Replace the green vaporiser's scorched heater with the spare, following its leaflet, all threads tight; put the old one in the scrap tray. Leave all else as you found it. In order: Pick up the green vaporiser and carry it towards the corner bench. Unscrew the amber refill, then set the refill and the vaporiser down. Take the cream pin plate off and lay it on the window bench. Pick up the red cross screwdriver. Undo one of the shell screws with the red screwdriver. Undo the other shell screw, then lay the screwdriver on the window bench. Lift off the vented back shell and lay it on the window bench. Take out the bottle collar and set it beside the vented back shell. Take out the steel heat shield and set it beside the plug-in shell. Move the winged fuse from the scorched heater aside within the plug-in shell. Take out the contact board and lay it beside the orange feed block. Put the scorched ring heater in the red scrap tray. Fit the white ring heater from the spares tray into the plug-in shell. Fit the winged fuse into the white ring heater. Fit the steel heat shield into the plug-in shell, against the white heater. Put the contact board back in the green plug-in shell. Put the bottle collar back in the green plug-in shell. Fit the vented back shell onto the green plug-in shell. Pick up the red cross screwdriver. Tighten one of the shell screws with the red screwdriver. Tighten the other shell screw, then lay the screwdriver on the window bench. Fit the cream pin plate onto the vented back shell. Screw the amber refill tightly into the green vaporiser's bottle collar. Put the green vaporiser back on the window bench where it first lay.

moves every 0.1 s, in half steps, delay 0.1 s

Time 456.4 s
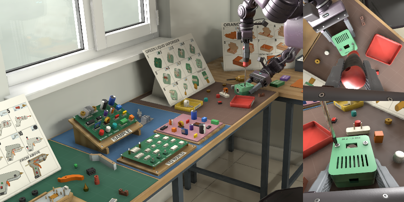C521 R607683744419545462457500590066e710589763 L606636736501600499489499401033e582519680

L498514498502458500500
L498514500500420500500
L498514502500402500500
L498514500500398502500
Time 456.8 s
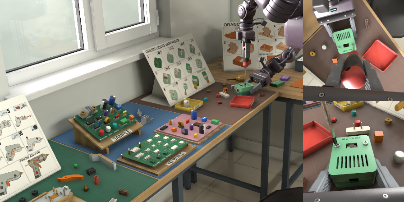C521 R607683744419545462458500591066e710589763 L606636737501600499529499404033e577524680

L496514500502398502500
L494514498502398500500
L494514498502398500500
L494514498500398502500
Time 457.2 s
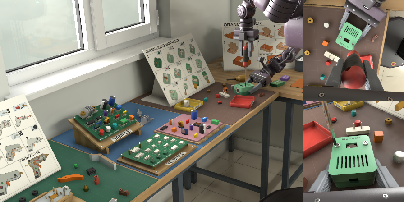C521 R607683744419545462458500591066e710589763 L606636738502600499588498453033e571530680

L494514498500398502500
L494514496500398502500
L492514493500398502500e486532503
L492514493500398502500e490530503
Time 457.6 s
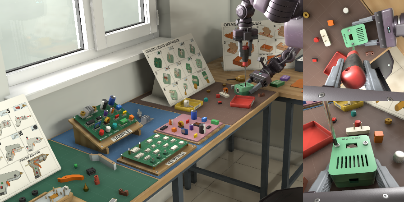C521 R607683744419545462458500591066e710589763 L605636738501600500596499528033e567537680

L495514492498398502500e488536503
L495514492498398502500e488538503
L497514492498398502500e496520504
L497514490498398502500e502508504
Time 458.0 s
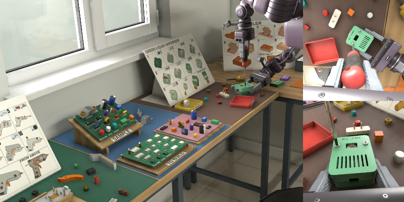C521 R607683744419545462458500591066e710589763 L605636738501600500549499587033e564541679

L499514490498398502500e500506502
L499514490498398500500e502510504
L499514490498398500500e502508504
L501514490498398500500e502510504
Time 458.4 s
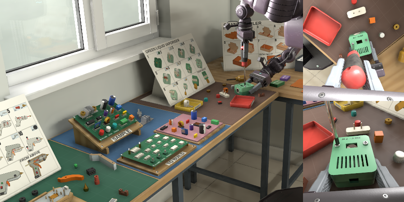C521 R607683744419545462458500591066e710589763 L604636737501600501474500597033e564541679

L501514492498398500500e502508504
L503514492498398500500e502508504
L503514492498400500500e502506504
L503514492498400498500e502510504
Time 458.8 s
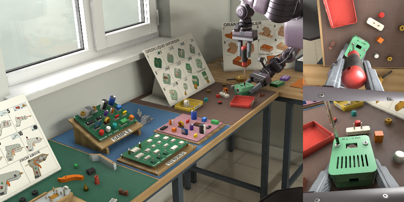C521 R607683744419545462458500591066e710589763 L605636736500600500414500551033e564541679

L502514494498398498500e496522504
L504514494498404500500e494528504
L502514496500440498500
L500514496500480498500
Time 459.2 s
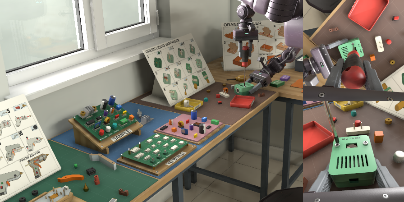C521 R607683744419545462458500591066e710589763 L605636736500600500402500483033e564544679

L500514496
hold
hold
L500506496
L500498496500508498500e506484500
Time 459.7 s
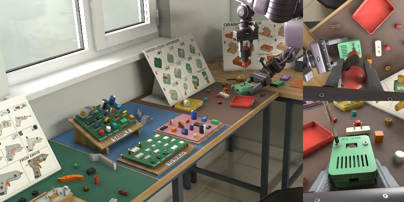C521 R607683744419545462457500591066e711589763 L605636736500600500402500479033e564544679

L500498496500546498500e512466499
L498498496502586500500
L496496496502604500500
L496496498502608500500
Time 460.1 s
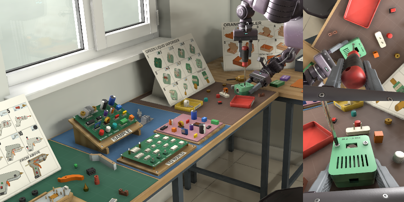C521 R607682744419545462457501590066e711589763 L605635736501600500406501534033e566537679

L498498500502608500500
L498500500500606500500
L498498500500606500500e524472506
L500498500502608500500
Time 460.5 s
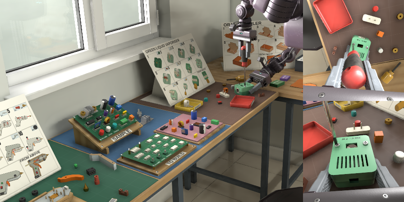C521 R607683744419545462457501590066e711589763 L604635736501600499461501592033e569531679

L500498500502608500500
L500498500502608500500e526474504
L500498502502608498500
L502498502502608498500e532474504
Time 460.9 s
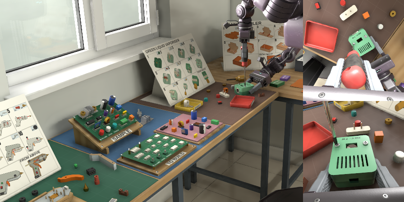C521 R607683744419545462457501590066e711589763 L605635737501600500533500594033e573526679

L502498500502608500500
L502498498502606500500
L504498498500606500500e516492505
L504498498500608500500e508502507
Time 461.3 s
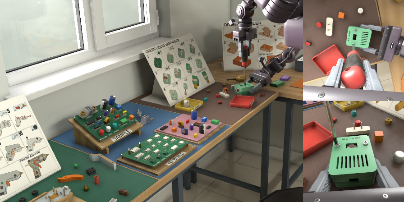C521 R608683744419545462457501590066e711589763 L605635738501600500596500529033e580520680

L502500496502608500500e504502504
L502498496502608498500e500504502
L502498494500608498500e500506502
L502498494500606500500e502504504
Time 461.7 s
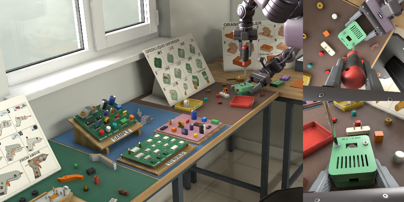C521 R607683744419545462457501590066e711589763 L606635737501600499586499449033e581520680

L502498494502608500500e504500504
L502498494502608500500e504500502
L500498494500608500500e504500500
L500498494500600498500e502502502
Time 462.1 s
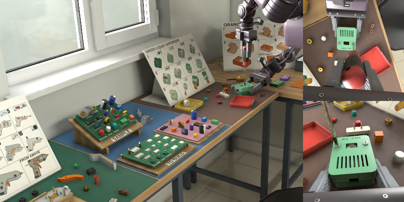C521 R607683744419545462457500590066e711589763 L606635737500600500520499402033e581519680

L500498496500560498500
L500498496500520500500
hold
hold
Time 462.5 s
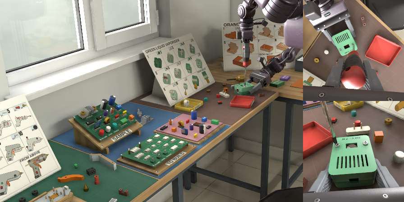C521 R607683744419545462457501590066e711589763 L606635736501600499493499400033e582519680

L498502498502500500500
L496506498
L496508498
L496510498500492502500
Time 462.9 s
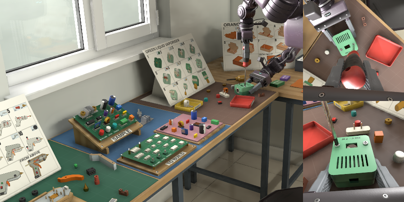C521 R607683744419545462457500591066e710589763 L606636737502600500492500400033e581519679

L498510498500454502500
L498510500498412502500
L496510500498394502500
L496510498500392502500
